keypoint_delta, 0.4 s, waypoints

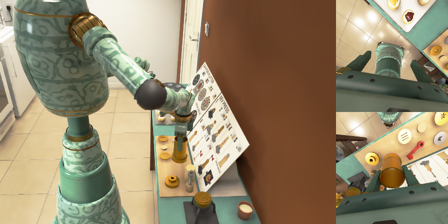R 85 727 978, 0 100 0, 15 0 99, 56. L -116 739 1355, 0 100 0, 52 0 -86, 110. Base. Camera 881, 2 51 86, 100 -4 0

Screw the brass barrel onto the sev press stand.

R524436429508499508492499490 L500500500500499500500499500 B500500500
